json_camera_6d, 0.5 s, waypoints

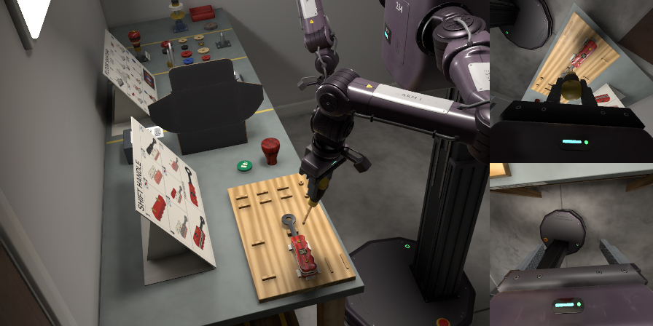R 285 -140 1615, 12 87 47, -23 -44 87, 110. L 171 59 1115, -3 68 73, -73 49 -49, 33. Base. Camera 1851, -10 -78 -62
{"right": {"position": [0.285, -0.140, 1.615], "rotation": [-0.966, 0.210, -0.149, -0.229, -0.438, 0.869], "gripper": 0.110}, "left": {"position": [0.171, 0.059, 1.115], "rotation": [0.686, 0.546, -0.480, -0.726, 0.485, -0.487], "gripper": 0.033}, "base": [0.000, 0.000, 0.000]}

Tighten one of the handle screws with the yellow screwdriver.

{"right": {"position": [0.286, -0.141, 1.615], "rotation": [-0.966, 0.210, -0.149, -0.229, -0.438, 0.869], "gripper": 0.110}, "left": {"position": [0.149, 0.046, 1.120], "rotation": [0.796, 0.340, -0.500, -0.600, 0.548, -0.583], "gripper": 0.000}, "base": [0.000, 0.000, -0.001]}
